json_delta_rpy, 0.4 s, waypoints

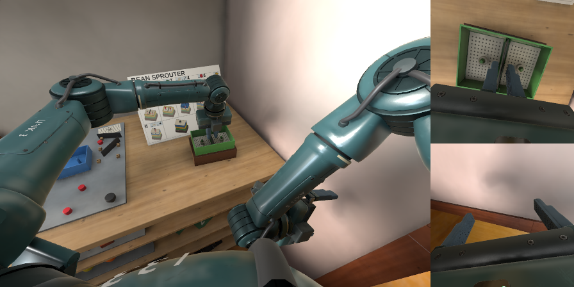R 352 -170 93, 48 -82 -33, 38 -15 91, 110. L 581 162 92, 22 13 -97, 51 -86 0, 16. Base. Camera 110 22 489, 72 19 -67, 26 -97 0

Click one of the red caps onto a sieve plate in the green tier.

{"right": {"position": {"x": -0.2, "y": 0.1, "z": -0.4}}, "left": {"position": {"x": -41.5, "y": 39.8, "z": 39.0}, "rotation": {"roll": -1.0, "pitch": 1.5, "yaw": -0.1}, "grip": 0.28}, "base": {"forward": -0.1, "left": 0.0, "turn_left": 0.0}}
